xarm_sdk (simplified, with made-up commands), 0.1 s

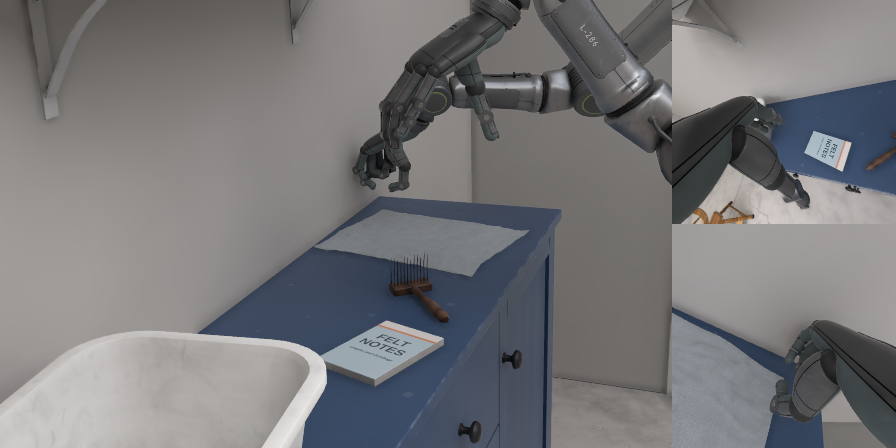R 651 -654 56, 0 0 -100, 72 -69 0, 17, tips 20 31 128, 20 81 129, 7 52 88, -12 48 79, -26 46 71. L 709 26 330, 0 0 -100, -100 0 0, 114, tips 18 13 147, 25 -124 148, 5 -124 149, -15 -125 145, -33 -123 122. Camera 1033 1193 608, -14 -94 -31, -98 17 -6
right.set_servo_cartesian([650.6, -654.4, 56.0, 179.9, -0.1, 46.1])
right.set_gripper_position(130)
right.move_thumb(19.8, 31.1, 128.0)
right.move_index(20.3, 81.0, 129.4)
right.move_middle(7.2, 51.6, 88.2)
right.move_ring(-11.8, 47.8, 79.0)
right.move_little(-25.7, 46.3, 71.4)
left.set_servo_cartesian([708.7, 26.2, 329.8, 179.9, 0.1, -90.0])
left.set_gripper_position(850)
left.move_thumb(17.9, 12.6, 147.0)
left.move_index(25.1, -124.1, 148.4)
left.move_middle(4.8, -124.5, 149.1)
left.move_ring(-14.9, -125.3, 144.6)
left.move_little(-33.4, -123.0, 122.4)

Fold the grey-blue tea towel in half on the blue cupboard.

right.set_servo_cartesian([649.9, -655.5, 35.7, 180.0, -0.1, 46.6])
right.set_gripper_position(85)
right.move_thumb(20.9, 37.7, 126.5)
right.move_index(20.8, 75.3, 127.4)
right.move_middle(7.2, 51.6, 86.7)
right.move_ring(-11.8, 47.8, 77.0)
right.move_little(-24.7, 46.8, 69.4)
left.set_servo_cartesian([708.7, 26.2, 329.7, 179.9, 0.1, -90.0])
